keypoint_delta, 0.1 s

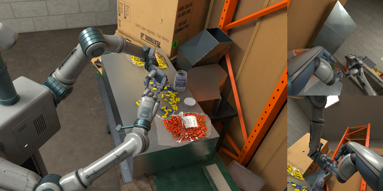R 58 687 755, 25 29 92, 12 -95 27, 0, tips 18 38 104, 19 55 103, 7 33 73, -8 29 66, -17 31 58. L 76 688 797, -38 25 -89, -92 1 39, 19, tips 15 -21 122, 16 -74 123, 6 -36 87, -9 -31 78, -18 -32 71. Camera 873, 3 67 74, 100 -5 0

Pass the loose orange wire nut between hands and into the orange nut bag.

R502502498501497501501488502t500502498i501496498m500500501r500500498l501500501 L500501498496501502504501498t500500500i500500500m500500500r500500499l501500500
